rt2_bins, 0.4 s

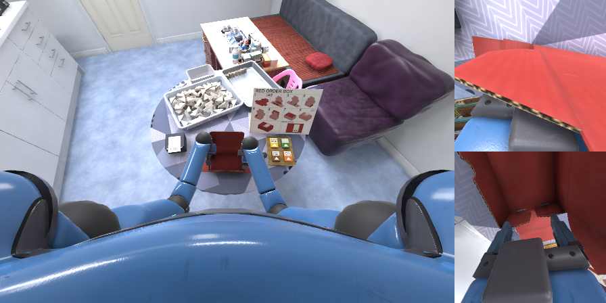R 470 -102 87, 13 0 -99, 99 -4 13, 82. L 510 108 74, 15 -1 -99, -3 -100 0, 0. Base. Head 0 62. Camera 92 0 897, 47 0 -88, 0 -100 0

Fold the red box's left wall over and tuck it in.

0 139 128 118 128 153 128 34 128 128 128 128 128 128 255 128 128 128 128 128
